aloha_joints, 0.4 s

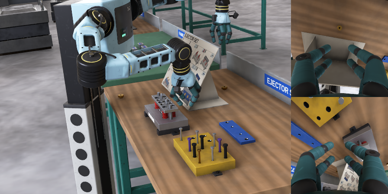R joints 41 67 -50 120 -95 78 50, 401 -198 979, 1 35 -94, -100 7 1, 23, tips 19 -20 131, 19 19 131, -19 19 131, -19 -19 131. L joints 99 70 -96 98 -82 93 -22, 459 358 1071, -7 -5 -100, 65 -76 0, 36, tips 19 26 131, 19 -26 131, -19 -26 131, -19 26 131. Torso joints 778. Base. Camera 702 -1615 1521, -29 90 -34, 96 28 -8
[1.728, 1.225, -1.684, 1.706, -1.436, 1.630, -0.381, 0.32, 0.019, 0.026, 0.131, 0.019, -0.026, 0.131, -0.019, -0.026, 0.131, -0.019, 0.026, 0.131, 0.708, 1.161, -0.874, 2.101, -1.660, 1.353, 0.866, 0.20, 0.019, -0.020, 0.131, 0.019, 0.019, 0.131, -0.019, 0.019, 0.131, -0.019, -0.019, 0.131, 0.778, 0.000, 0.000, 0.000]

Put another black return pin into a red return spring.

[1.728, 1.225, -1.684, 1.706, -1.437, 1.631, -0.380, 0.32, 0.019, 0.026, 0.132, 0.019, -0.026, 0.131, -0.019, -0.026, 0.132, -0.019, 0.026, 0.131, 0.718, 1.181, -0.829, 1.734, -1.586, 1.340, 0.630, 0.21, 0.019, -0.020, 0.131, 0.019, 0.020, 0.131, -0.019, 0.020, 0.131, -0.019, -0.019, 0.131, 0.778, 0.000, 0.000, 0.000]
